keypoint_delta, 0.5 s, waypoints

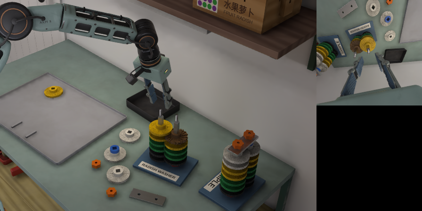R 9 847 1180, 16 96 23, -84 1 55, 45. Base. Camera 1116, 0 59 80, 100 0 0

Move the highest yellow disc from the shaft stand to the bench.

R500589498501499501501499501 B500500500
